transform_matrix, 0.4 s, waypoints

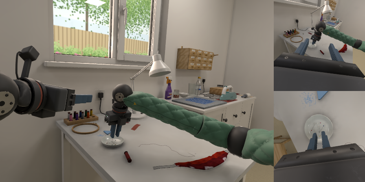R 907 -288 51, 24 -1 -97, -5 -100 0, 16. L 726 -36 288, 49 -86 -16, -87 -48 -6, 68. Camera 281 130 380, 75 -64 -16, -65 -76 6
right matrix: 0.968 -0.049 0.244 0.907 -0.048 -0.999 -0.011 -0.288 0.245 -0.001 -0.970 0.051; gripper: 0.016
left matrix: 0.028 -0.873 0.487 0.726 -0.163 -0.485 -0.859 -0.036 0.986 -0.055 -0.155 0.288; gripper: 0.068

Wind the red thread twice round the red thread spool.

right matrix: 0.977 -0.033 0.210 0.814 -0.031 -0.999 -0.012 -0.360 0.210 0.006 -0.978 0.081
left matrix: 0.306 -0.750 0.587 0.731 -0.307 -0.661 -0.685 -0.110 0.901 0.029 -0.433 0.215; gripper: 0.040
